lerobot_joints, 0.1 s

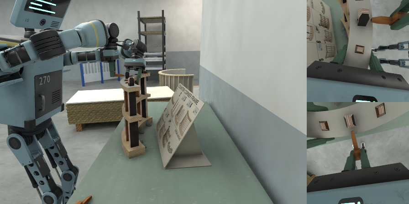R joints 114 20 -86 83 -78 101 64, 482 -81 337, 0 0 -100, 1 -100 0, 15. L joints 102 11 -79 53 -66 82 -59, 566 -11 296, -12 -56 -82, -98 20 1, 56. Torso joints 508. Base. Camera 778 -1067 471, -9 96 -27, 100 9 -2
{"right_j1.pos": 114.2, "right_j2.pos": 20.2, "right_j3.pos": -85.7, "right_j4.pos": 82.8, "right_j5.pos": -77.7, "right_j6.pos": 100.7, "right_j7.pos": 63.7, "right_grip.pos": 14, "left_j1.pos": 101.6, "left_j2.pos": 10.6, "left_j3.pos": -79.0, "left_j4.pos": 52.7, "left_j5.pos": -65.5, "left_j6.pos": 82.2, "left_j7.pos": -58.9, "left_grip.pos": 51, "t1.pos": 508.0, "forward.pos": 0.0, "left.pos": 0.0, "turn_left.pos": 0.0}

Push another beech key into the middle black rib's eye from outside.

{"right_j1.pos": 113.6, "right_j2.pos": 20.4, "right_j3.pos": -86.0, "right_j4.pos": 82.9, "right_j5.pos": -78.2, "right_j6.pos": 100.2, "right_j7.pos": 63.6, "right_grip.pos": 0, "left_j1.pos": 101.6, "left_j2.pos": 11.1, "left_j3.pos": -79.0, "left_j4.pos": 53.6, "left_j5.pos": -65.6, "left_j6.pos": 82.0, "left_j7.pos": -58.3, "left_grip.pos": 42, "t1.pos": 508.0, "forward.pos": 0.0, "left.pos": -0.1, "turn_left.pos": 0.0}
